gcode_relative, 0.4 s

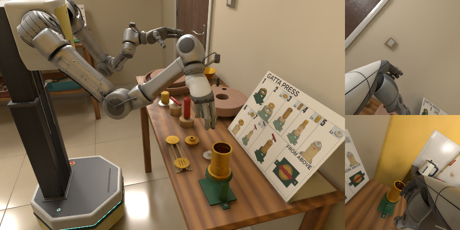R 633 -572 214, 12 -7 -99, -5 -100 7, 56, tips 13 15 134, 26 87 135, 7 87 135, -11 44 70. L 609 -23 329, 56 -82 -14, -82 -51 -28, 104, tips 9 10 133, 25 -112 135, 6 -113 135, -11 -113 131. Base. Camera 420 -1225 646, 13 84 -52, 99 -15 0

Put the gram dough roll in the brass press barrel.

T1 G91 G1 X-9.9 Y66.1 Z-6.4 A-6.0 B-4.8 C14.5 S55.2
T2 G91 G1 X0.0 Y0.2 Z0.0
